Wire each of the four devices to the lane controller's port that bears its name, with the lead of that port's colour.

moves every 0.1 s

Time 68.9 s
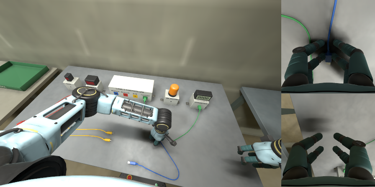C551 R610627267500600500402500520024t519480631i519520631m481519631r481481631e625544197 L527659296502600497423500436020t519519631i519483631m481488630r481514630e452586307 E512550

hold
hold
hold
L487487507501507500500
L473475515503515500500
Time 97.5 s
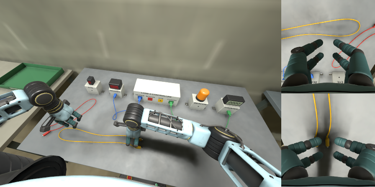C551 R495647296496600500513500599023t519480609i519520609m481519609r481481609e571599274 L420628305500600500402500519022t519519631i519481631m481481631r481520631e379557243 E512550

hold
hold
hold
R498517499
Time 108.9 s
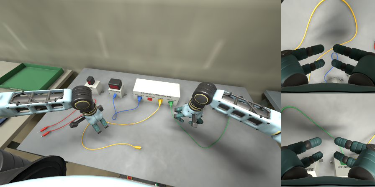C551 R565635310499600499403500524024t519480609i519520609m481520609r481480609e617575259 L454637305498600498436500577015t519516607i519485605m481485605r481515605e385559275 E512550

R566484434499498499500 L589525459500540500500t500503502i500495504m500495504r500505504e564517583
R566486434 L581527450500540500500r500505504
R566487434499498499500 L575531450500541500500
R566487435 L570533456500542500500
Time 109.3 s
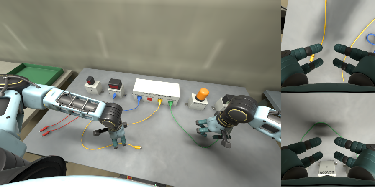C551 R585631291500600499403500523024t519480609i519520609m481520609r481480609e629565234 L478645292496600499473499596022t519519609i519481609m481481609r481519608e405565299 E512550

R566488435500498500500 L559535468500540500500
R565489437 L546533478500536500500
R558491443500498499500 L528524487500525499500
R548492452500498499500 L514514494500515499500
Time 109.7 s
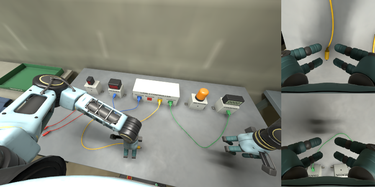C551 R604628273499600500402499521024t519480609i519520609m481520609r481480609e629552206 L492655286495600501509500600023t519519609i519480609m481480609r481519609e426573309 E512550

R531494468
hold
hold
hold
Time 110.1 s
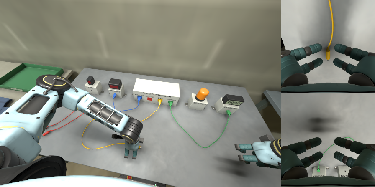C551 R610627267500600500402500520024t519480609i519520609m481520609r481480609e626547197 L493656286496600501512500599023t519519609i519480609m481480609r481519609e428574309 E512550

hold
R500499498
R499499498e500503498
hold
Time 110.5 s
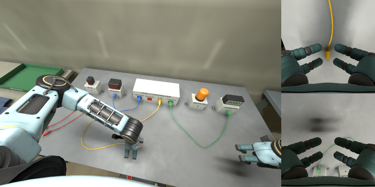C551 R610627267500600500402500520024t519480609i519520609m481520609r481480609e625547197 L493655286496600501512500599023t519519609i519480609m481480609r481519609e428574309 E512550

hold
hold
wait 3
R498499499
R497499499 L498500499
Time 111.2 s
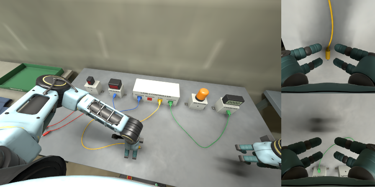C551 R610627267500600500402500520024t519480609i519520609m481520609r481480609e625547196 L493656286496600501512500599023t519519609i519480609m481480609r481519609e428574309 E512550

hold
hold
hold
hold
L499508499500499500500
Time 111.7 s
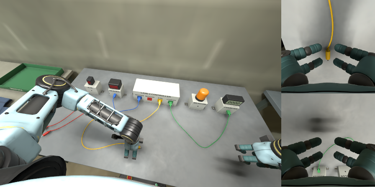C551 R610627267500600500402500520024t519480609i519520609m481520609r481480609e625547196 L493656286496600501512500599023t519519609i519480609m481480609r481519609e427574309 E512550

L499516498
L499521498
L499520498
L499516499
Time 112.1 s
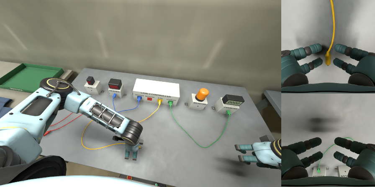C551 R610627267500600500402500520024t519480609i519520609m481520609r481480609e625547196 L493661286496600501511500599023t519519609i519480609m481480609r481519609e428577308 E512550

L499512499
hold
L499504500
hold
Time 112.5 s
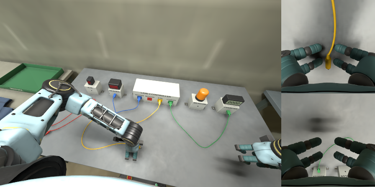C551 R610627267500600500402500520024t519480609i519520609m481520609r481480609e625547196 L493664286496600501511500599023t519519609i519480609m481480609r481519609e429578308 E512550

hold
L499500499
hold
Lt500495500i500505500m500505500r500495500
hold
Li500505500m500505500
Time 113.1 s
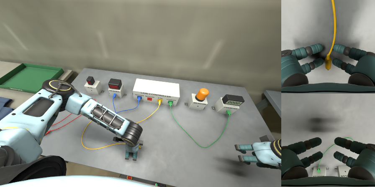C551 R610627267500600500402500520024t519480609i519520609m481520609r481480609e625547196 L493664286496600501511500599016t519516609i519483609m481483609r481516609e429578308 E512550

Lt500495500i500505500m500505500r500495500
Li500505500m500505500r500495500
Lt500495500i500505500m500505500r500495500
Lt500495500i500505500m500499500r500501500
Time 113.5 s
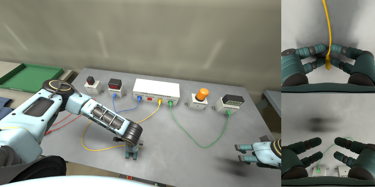C551 R610627267500600500402500520024t519480609i519520609m481520609r481480609e625547196 L493664286496600501511500599006t519511609i519489609m481487610r481513609e429578308 E512550

Lt500495500i500505500m500499499
Lt500495500i500505500
Lt500495500i500505500
Lt500495500i500505500
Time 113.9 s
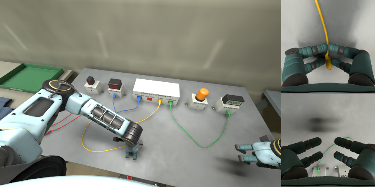C551 R610627267500600500402500520024t519480609i519520609m481520609r481480609e625547196 L493664286496600501511500599000t519506610i519493610m481486609r481514609e429578308 E512550

Lt500494499i500506499
Li500507498
Lt500492493i500513489m500511493r500489493
Lt500486485i500522477m500521483r500479483
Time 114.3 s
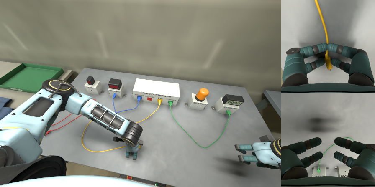C551 R610627267500600500402500520024t519480609i519520609m481520609r481480609e625547196 L493664286496600501511500599000t519505611i519493612m481487609r481513609e429578308 E512550

Lt500481478i500526465m500525473r500475473
Li500526467m500523475r500477475
hold
L497498501500498500500t500482480i500525468r500478476
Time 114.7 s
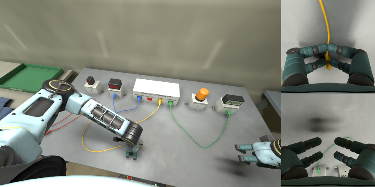C551 R610627267500600500402500520024t519480609i519520609m481520609r481480609e625547196 L493664286496600501511500599000t519504610i519494611m481489608r481510608e429578308 E512550

L488488508500489500500
L476478517500480500500
L459472530500471500500
L445473540500467500500
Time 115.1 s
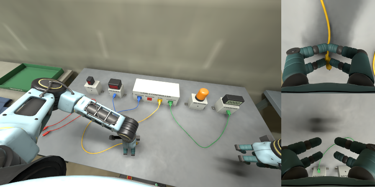C551 R610628267500600500402500520024t519480609i519520609m481520609r481480609e625547196 L487659290496600500496500600000t519504610i519494611m481489608r481510608e421575306 E512550

L435478548500466500500
L430483551500467500500e437471463
L429487553500469500500
L428489554500470500500
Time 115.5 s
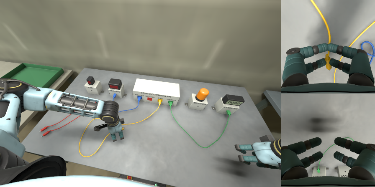C551 R610627267500600500402500520024t519480609i519520609m481520609r481480609e626547196 L471654303496600498465500594000t519504610i519494611m481489608r481510608e401566296 E512550

L428492555500470501500
L428493556500471501500
L428496556500471501500
L429497557500472501500
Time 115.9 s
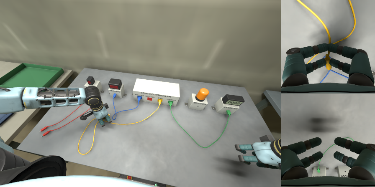C551 R610627267500600500402500520024t519480609i519520609m481520609r481480609e626547196 L446651322497600496435501576000t519504610i519494611m481489608r481510608e391562286 E512550

L429499557500472500500
L430500558501472500500
L432503559501472501500e508499512
L435505560501472501500
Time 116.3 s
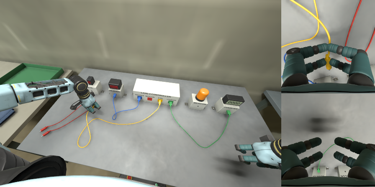C551 R610627267500600500402500520024t519480609i519520609m481520609r481480609e626547196 L428651337499600495417502556000t519504610i519494610m481489608r481510608e390561284 E512550

L446508556501478501500
L459510549501484501500
L475509534501491501500
hold
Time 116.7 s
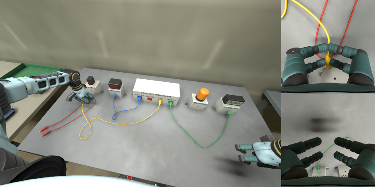C551 R610627267500600500402500520024t519480609i519520609m481520609r481480609e626547196 L410654355500600495406502535000t519504610i519494610m481489608r481510608e396563291 E512550

hold
hold
hold
hold
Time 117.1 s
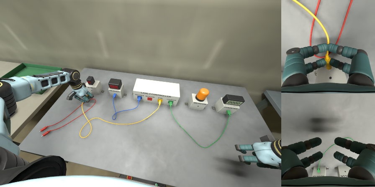C551 R610627267500600500402500520024t519480609i519520609m481520609r481480609e626547196 L409654357499600495406501534000t519504610i519494610m481489608r481510608e398564293 E512550

hold
hold
L501499499
L501499499
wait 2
L503498509500498500500
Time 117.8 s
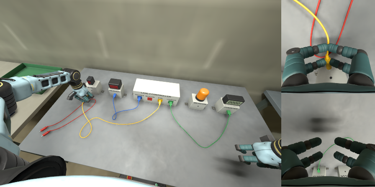C551 R610627267500600500402500520024t519480609i519520609m481520609r481480609e626547196 L409654357499600495406501534000t519504610i519494610m481489608r481510608e398564293 E512550

L506497518500497500500
L507498522
L506500521
L504502516
